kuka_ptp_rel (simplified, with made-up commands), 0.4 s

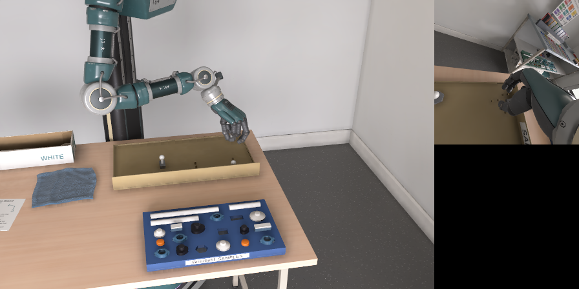R joints 3 24 -54 112 -12 -69 52, 372 8 834, 0 1 -100, 99 16 0, 28, tips 15 25 125, 24 68 125, 6 68 126, -10 40 66, -21 39 60. Torso joints 841. Base. Camera 1059 -1209 1600, -46 74 -49, 85 52 0

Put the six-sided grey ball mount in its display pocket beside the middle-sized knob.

PTP_REL {A1 -2.53, A2 -9.00, A3 -8.12, A4 -2.54, A5 -9.69, A6 -3.55, A7 1.20}
GRIP(28.2)
